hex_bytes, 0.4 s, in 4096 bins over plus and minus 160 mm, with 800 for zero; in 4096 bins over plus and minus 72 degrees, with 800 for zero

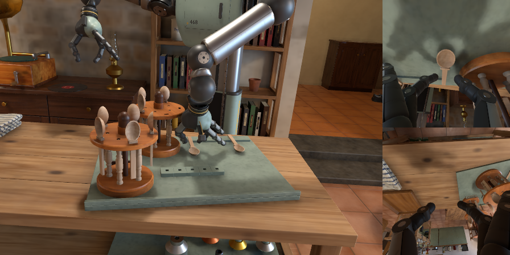R -364 170 1100, 3 90 -43, 100 -3 1, 44, tips 0 -32 144, 23 103 129, 0 30 147, -23 103 129. L 26 393 931, -6 87 48, -99 1 -13, 31, tips 0 25 145, 23 -101 131, 0 -24 147, -23 -102 129. Base. Camera 451, 2 35 94, 100 -6 0

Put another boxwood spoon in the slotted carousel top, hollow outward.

800800800800800800A638008008008008008008008008008008008008487DE83E800800800BFB800800800800800800800800800800800800800800800
